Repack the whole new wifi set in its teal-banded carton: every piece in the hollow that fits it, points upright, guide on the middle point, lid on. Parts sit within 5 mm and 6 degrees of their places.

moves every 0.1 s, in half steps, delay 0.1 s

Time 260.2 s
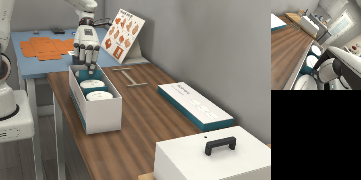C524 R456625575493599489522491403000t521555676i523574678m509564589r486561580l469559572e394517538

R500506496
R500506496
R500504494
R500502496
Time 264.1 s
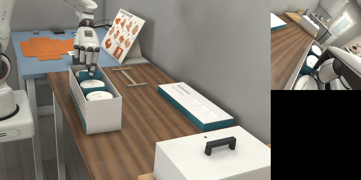C524 R456625574493599489522491403000t522555676i523574678m509564589r486561580l469559572e394517538

hold
hold
hold
R498498498
hold
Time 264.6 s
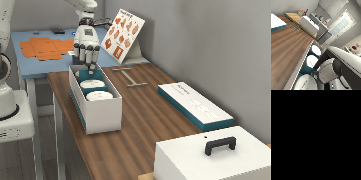C524 R455624575493599489522491403000t522555676i523574678m509564589r486561580l469559572e394517538

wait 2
R500502496
R500504496
R500506494
R500504494
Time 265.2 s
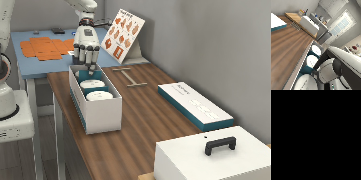C524 R456625575493599489522491403000t522555676i523574678m509564589r486561580l469559572e394517539

R500504496
R500504496
hold
hold
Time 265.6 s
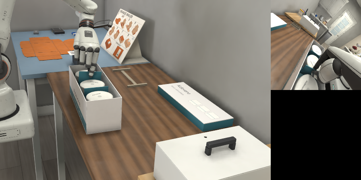C524 R456626575493599489522491403000t522555676i523574678m509564589r486561580l469559572e395517539

hold
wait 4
R502500500
R504500502
R502502500502500498500
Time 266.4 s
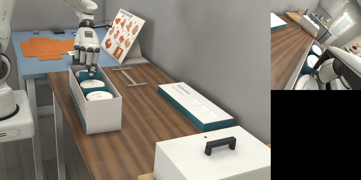C524 R456626575493599489522491403000t522555676i523574678m509564589r486561580l469559572e395517539

R498502498502500496500
R494504496502500492500
R492504496504500490500
R490504494504500490500
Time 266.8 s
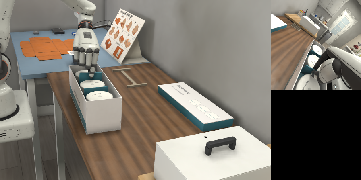C524 R456628575498600491522492403000t522555676i523574678m509564589r486561580l469559572e393516538

R490502494504500490500t502510497i502490496
Rt501503499i501497499
R498500498t500499500i500501500
Rt500499500
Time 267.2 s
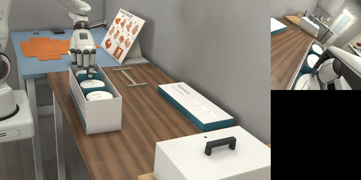C524 R455628575503600493521492403000t522554676i524575678m509564589r486561580l469559572e391516536

Rt500498500i499502500
Rt500497500i499502500
Rt500494500i499507500m500499502r500499502l500499502
Rt500492501i499508500m500500503r500498506
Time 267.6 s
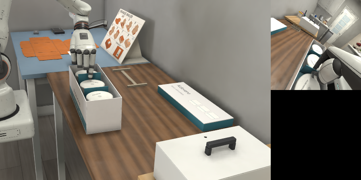C524 R455628575502600493521492403000t521552675i523578678m509564589r486560580l469559573e391516536

Rt500492501m500498509r500498505l501497507
Rt500493501m500499506r500498509l501499504
Rt500493501i500501500m500499509l501498507
Rm500500508r500499507l501499506
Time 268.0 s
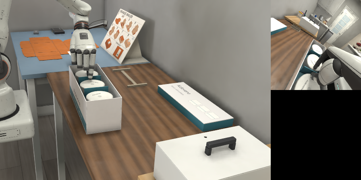C524 R455628575502600493521492403006t522546676i522585678m509562598r486557590l469557579e391516536

Rr500500503l501499505
Rt500496502r500500502
Rm499500501
hold
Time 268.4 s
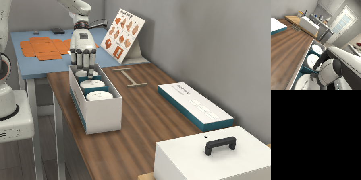C524 R455628575502600493521492403006t522546677i523584678m509562605r486557594l470556584e391515536

Rm500500501
hold
R498502498
R498488498t500497501
R498472500
R500448508500494500500t500502499
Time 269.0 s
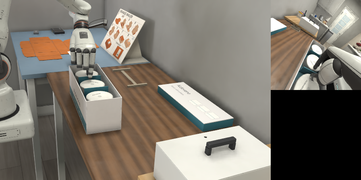C524 R454625575502600493521492403009t521543678i523584678m509562605r486557594l470556584e391515535

R498432522500488500500i499502500
R491448550500474500500t500497499i499508500
R487478582502460500500t500489500i499513500
R485496600502450500500t500484500i500517500
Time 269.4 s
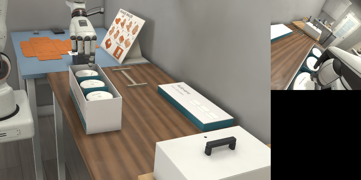C524 R453615586503600494539493408015t521540677i522591678m509562606r486557594l470556584e388514534

R485500604502448500500t500483500i500517500
R487500602502448502500t500483500i500517500
R487500600504448502500t500483500i499517500
R485498600504448502500t500482500i500517500
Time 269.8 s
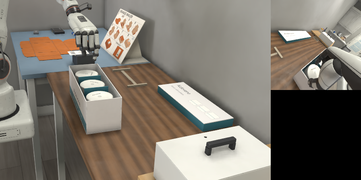C524 R451615608504600495571493430049t521518677i522614678m509562606r486557594l470556584e386516541

R485498602506448502500t500482500i500517500
R485500602506448502500t500483500i500517500
R487504602504448502500t500488500i500512500
R487510600504450502500
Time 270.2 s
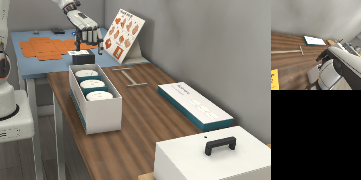C524 R448616631503600497592496462082t521496677i521636678m509562606r486557594l470556584e385519547

R487520598504450502500
R487530594506452502500
R487540594504452502500
R487544590504454502500
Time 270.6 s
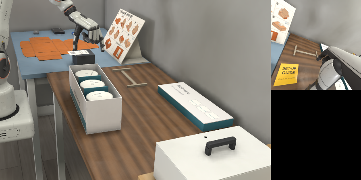C524 R445622652502600498600498497084t521494677i522638678m509562606r486557594l470556584e386523555

R487552588504454502500
R489558584504458502500
R489558578506460502500
R491546562506468502500
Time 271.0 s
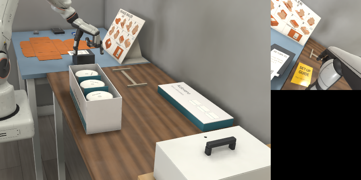C524 R443634671501600498596500528084t521494677i522638678m509562606r486557594l470556584e388530565

R494534542504478502500
R498518526504486500500
R498508512
R498502504504498500500
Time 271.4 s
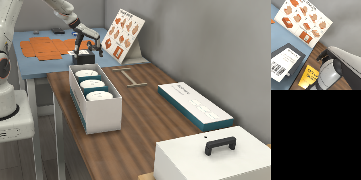C524 R442640678501600499592500539084t521494677i522638678m509562606r486557594l470556584e389533569

hold
hold
R500498498
hold
hold
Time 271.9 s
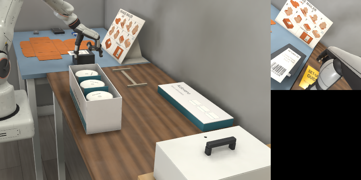C524 R442640678500600500592500539084t521494677i522638678m509562606r486557594l470556584e389533569

hold
R500522498
R500546500500498500500
R498562500
R498558500
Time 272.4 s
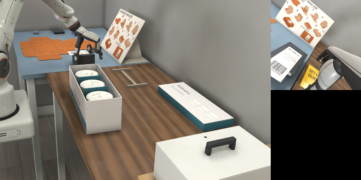C524 R442647678500600500592500540084t521494677i522638678m509562606r486557594l470556584e390536572

R498550498
R500538498
R500526498
R500520498
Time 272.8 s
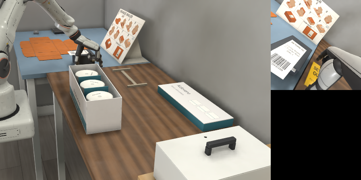C524 R442657678500600500592500540084t521494677i522638678m509562606r486557594l470556584e391540575

hold
R498500498
hold
Rt500503501i500496501m500500497r500500498l500500498
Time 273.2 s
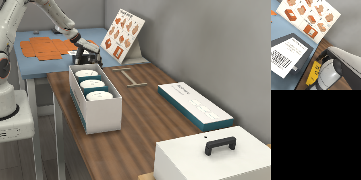C524 R442659679500600500592500540084t521494677i522638678m509562606r486557594l470556584e391540575

Rm500499495r500500496l500501497
Rr500500496l501500496
Ri500499500m500500496r500500496l501501497
R500500498t500501500m500501497r499501497l500501497
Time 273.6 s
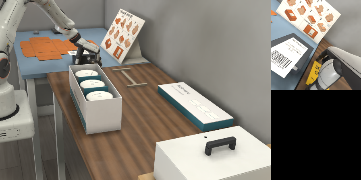C524 R442659679500600500592500540081t521496678i522635679m509561600r486557589l470556580e391540575

Rm500501497r499501497
hold
R492500486r500501499
R480500466
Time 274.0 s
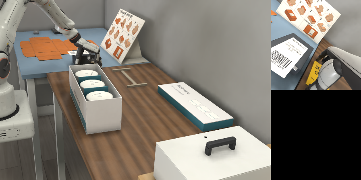C524 R442659678500600500592500540081t522497678i522635679m509562597r486558586l469557578e391539575

R471500448500502500500
R467500440
R463500438
R463500436
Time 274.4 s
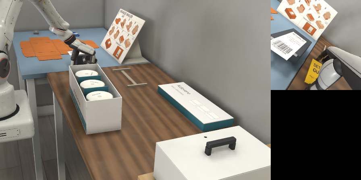C524 R435659666500600501592500539080t522497678i522635679m509562597r486558586l469557578e388532568

R465500438
R463500436
R465500438498502500500
R465500438
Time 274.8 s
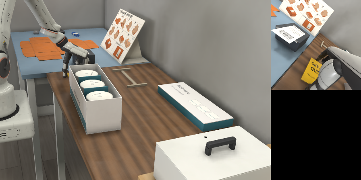C524 R427659653500600501592499539080t522497678i522635679m509562597r486558586l469557578e384525560

R465500440
R463500438
R465500440
R465500438
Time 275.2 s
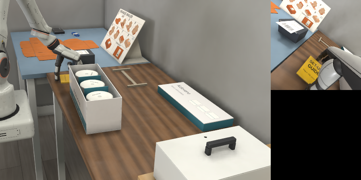C524 R419659640501600501592499538080t522497678i522635679m509562597r486558586l469557578e380520552

R465500438498502500500
R465500440
R467500444
R473498452
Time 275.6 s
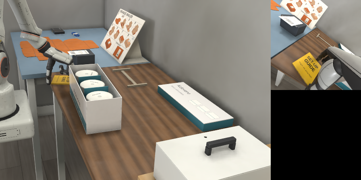C524 R411659628501600500593499538080t522497678i522635679m509562597r486558586l469557578e377516543

R480498464
R488498478
R492498486
R494498488
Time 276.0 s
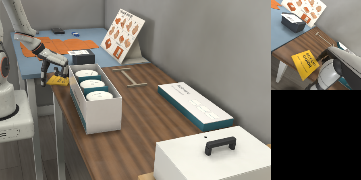C524 R408659622501600500593499538080t521497678i522635679m509562597r486558586l469557578e376515539

R496498492
R498498496
Rt500498499i500501499m500499508r500499508l501498507
Rt500497499r500499507l501498506
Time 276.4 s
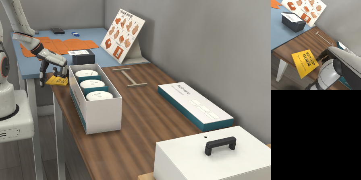C524 R407659621501600500593499538080t521497678i522634679m509562599r486558588l470556580e376515538

Rt500501500i500499500m500500503r500500503l501500502
Rt500499500i500501500m500501502r500500501l500500501
Rt500501500
hold
hold
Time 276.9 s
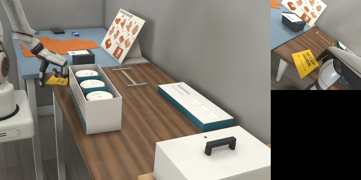C524 R407659621501600500593500538081t521496677i522636678m509562606r486557593l470555584e376515538

R500476498500504500500
R500454496500510500500t500498500i500502500
R496460490502532500500
R492482482500556500500
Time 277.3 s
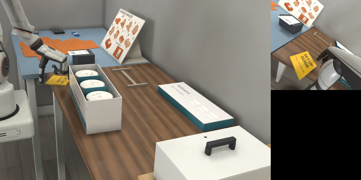C524 R407652620501600501596499527084t521495677i522638678m509562606r486557593l470555584e375514535

R490496478498570500500
R490498478498572500500
R492498476498574502500
R492496476498574502500
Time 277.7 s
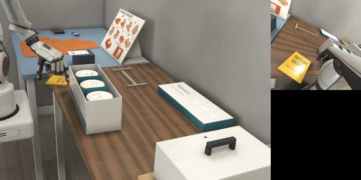C524 R405651616501600500596499474084t521494677i522638678m509562606r486557593l470555584e374517544

R492496476498574500500
R490498478498574500500
R492498476498574502500
R494498478498572502500
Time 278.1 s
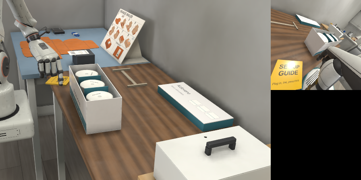C524 R403650611501600500568499426084t521494677i522638678m509562606r486557593l470555584e375520552

R494498482500558502500
R496498486500542502500
R498498490498524502500
R500498494498512500500
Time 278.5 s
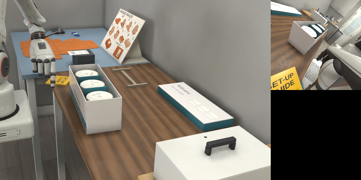C524 R402650608500600499540499408084t521494677i522638678m509562606r486557593l470555584e378522556

R500500496500506500500
hold
hold
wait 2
R498492518500510500500
